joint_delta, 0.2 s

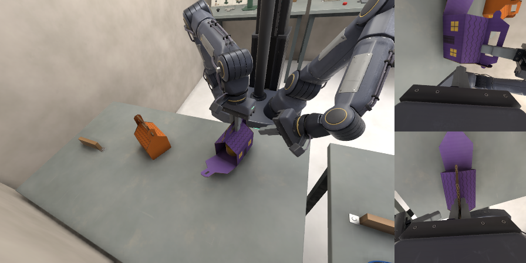R joints -40 35 2 76 -16 83 55, 425 43 120, 0 0 -100, -17 -99 0, 3. L joints 16 16 10 104 31 76 -26, 388 128 92, -14 -80 -58, -9 -57 82, 0. Torso joints 285. Base. Camera 825 202 570, -53 -44 -72, -49 86 -16

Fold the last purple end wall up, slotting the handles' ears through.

R500501500504500497500497 L486585499408488500517501 B500500500
